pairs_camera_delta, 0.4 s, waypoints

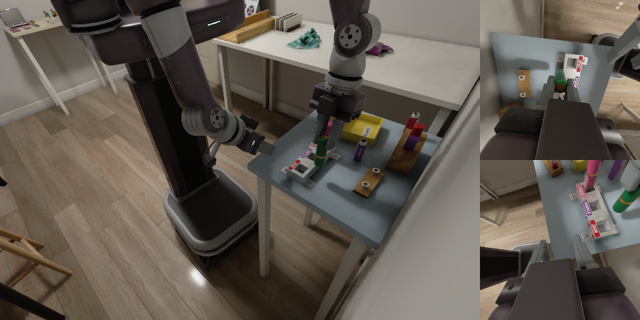R 57 -42 648, 57 17 80, 65 50 -57, 51. L 197 -45 572, -6 80 59, -66 -47 58, 24. Base. Camera 490, -7 -73 -68

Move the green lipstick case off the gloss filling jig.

R: position x=+0 y=-1 z=+0 rotation rx=-0.1 ry=+0.0 rz=+0.1 | L: position x=-64 y=-50 z=+63 rotation rx=+0.4 ry=-0.1 rz=+0.3 grip=-23 | base forward=+0 left=+0 turn_left=+0.0
